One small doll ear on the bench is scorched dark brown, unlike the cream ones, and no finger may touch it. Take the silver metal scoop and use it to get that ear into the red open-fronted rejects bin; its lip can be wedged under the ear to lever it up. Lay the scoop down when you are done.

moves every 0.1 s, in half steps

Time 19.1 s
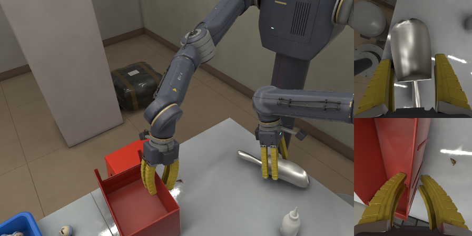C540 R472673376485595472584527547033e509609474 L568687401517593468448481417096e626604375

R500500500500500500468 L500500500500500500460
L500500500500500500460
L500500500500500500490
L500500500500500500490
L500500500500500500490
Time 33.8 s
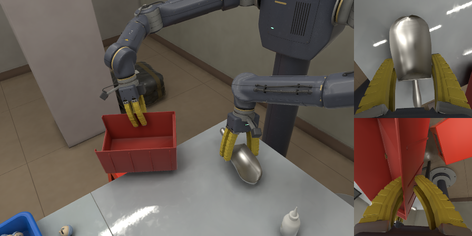C540 R455661435515595473507526596003e462606537 L540681411493596474407484466083e609595380

R522498423496540503500e522520443 L549500472497460501500
R522500423496540503500e523516442 L549502472497460501500
R522500423496538503500 L551502473498460499500
R522500423496538500500 L550500475498460499500
R521498425495540502500 L550500475497460501500
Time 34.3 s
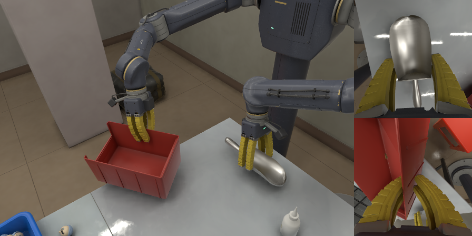C540 R461661415504595468539527588002e468609521 L552681404502596471426482436083e618596376

R521500425495540502500 L547504476497462501500
R522500423496540503500 L542508477498466499500
R522500423497540501500 L526516485500478500500
R523498424496540503500 L514524492500488500500
R521498425496540503500 L505524498
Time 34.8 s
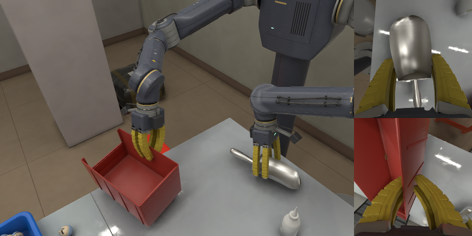C540 R466661396492594467568529567002e479609502 L560685400509595471441482421083e625599375

R521500425496538503500 L502518501
R519502431496536503500
R518506437496532503500
R514514449496524503500
R513520459497516501500
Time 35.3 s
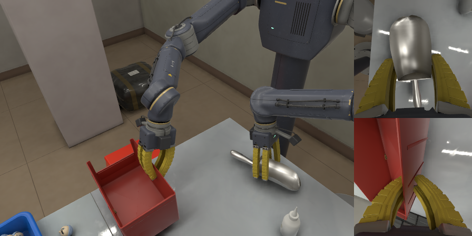C540 R470664380483594470584530546002e495607484 L560687400508595471441482421083e625601375

R510528474499508502500
R508532481499504502500
R506532489
R505524491
R503516495 L500500500
